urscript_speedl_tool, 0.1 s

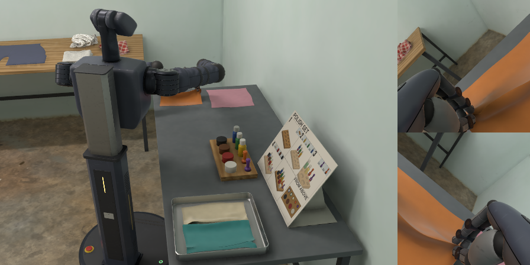R -20 1000 2241, 0 100 8, -19 -8 98, 0, tips 15 31 124, 24 44 123, 6 44 124, -10 43 56, -22 42 51. L -219 1000 2225, -1 100 9, -5 9 -99, 0, tips 16 -30 123, 21 -43 123, 5 -40 122, -10 -43 56, -22 -42 51. Base. Camera 1070, -1 50 86, 100 1 0

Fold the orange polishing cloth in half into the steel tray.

speedl(in_tool([0.001, 0.005, -0.050, -0.05, 0.07, 0.01]), a=5) # right
rq_move(255) # right
set_thumb([0.000, 0.000, 0.000]) # right
set_index([0.000, 0.000, 0.000]) # right
set_middle([0.000, 0.000, 0.000]) # right
set_ring([0.000, 0.000, 0.000]) # right
set_little([0.000, 0.000, 0.000]) # right
speedl(in_tool([0.000, -0.004, -0.040, 0.00, 0.00, 0.00]), a=5) # left
rq_move(255) # left
set_thumb([0.000, 0.000, 0.000]) # left
set_index([0.000, 0.000, 0.000]) # left
set_middle([0.000, 0.000, 0.000]) # left
set_ring([0.000, 0.000, 0.000]) # left
set_little([0.000, 0.000, 0.000]) # left
set_base([0.000, 0.000, 0.00])
